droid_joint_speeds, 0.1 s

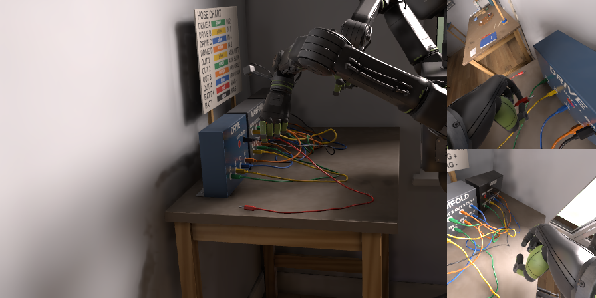R joints 150 15 -113 117 -55 103 -6, 334 -117 221, 24 0 -97, 1 -100 0, 9, tips 18 30 106, 18 64 108, 7 43 74, -10 40 66, -22 39 59. L joints 121 12 -113 87 -78 101 -21, 499 88 134, 16 -14 -98, -1 -99 14, 1, tips 17 -35 106, 19 -56 108, 7 -45 63, -10 -43 56, -22 -42 51. Torso joints 256. Base. Camera 137 1486 504, 32 -91 -26, -95 -31 -7

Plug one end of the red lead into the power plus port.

[0.01, 0.00, 0.01, 0.00, 0.01, 0.01, 0.00, 0.91, 0.000, 0.000, 0.000, 0.000, 0.000, 0.000, 0.000, 0.000, 0.000, 0.000, 0.000, 0.000, 0.000, 0.000, 0.000, -0.17, -0.27, 0.01, -0.27, 0.05, -0.13, 0.17, 1.00, 0.000, 0.000, 0.000, 0.000, 0.000, 0.000, 0.000, 0.000, 0.000, 0.000, 0.000, 0.000, 0.000, 0.000, 0.000, -0.004, 0.000, 0.000, 0.00]
